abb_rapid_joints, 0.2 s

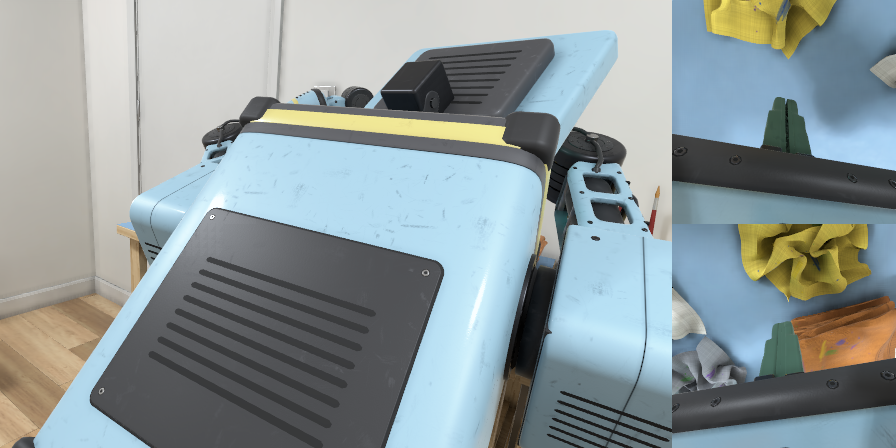R joints 156 -4 -85 60 100 -101 -25, 588 65 910, 17 0 -98, 98 1 17, 0. L joints 153 45 -81 90 99 -107 -42, 589 268 913, 17 -1 -99, -99 -1 -17, 1. Torso joints 160. Base. Camera -307 -187 1058, 85 48 -23, 51 -86 9
T_ROB_R: MoveAbsJ [155.7,-4.2,-84.6,60.1,100.1,-100.6,-24.7], vmax, fine, tool0;
T_ROB_R: g_MoveTo 0.0;
T_ROB_L: MoveAbsJ [152.6,44.7,-80.6,90.4,98.5,-106.7,-41.6], vmax, fine, tool0;
T_ROB_L: g_MoveTo 0.7;
Set_torso [160.1];
Set_base [0.0,0.0,0.0];

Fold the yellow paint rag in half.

T_ROB_R: MoveAbsJ [155.6,-4.3,-84.6,60.0,100.1,-100.6,-24.8], vmax, fine, tool0;
T_ROB_L: MoveAbsJ [152.0,44.6,-80.6,90.4,98.5,-106.4,-42.9], vmax, fine, tool0;
T_ROB_L: g_MoveTo 5.3;
